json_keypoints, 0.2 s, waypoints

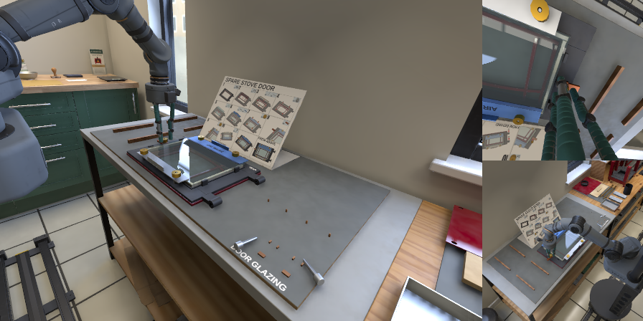R 551 278 60, 0 0 -100, -88 47 0, 33. Base. Camera 123 -526 385, 67 61 -43, 69 -72 7
{"arm": {"points": [550.5, 277.3, 179.6, 574.1, 265.3, 59.7, 527.8, 290.1, 59.6]}, "base": [0.0, 0.0, 0.000]}

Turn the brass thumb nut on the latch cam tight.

{"arm": {"points": [550.1, 278.0, 179.6, 576.6, 278.4, 59.7, 524.0, 278.6, 59.6]}, "base": [0.0, 0.1, 0.000]}
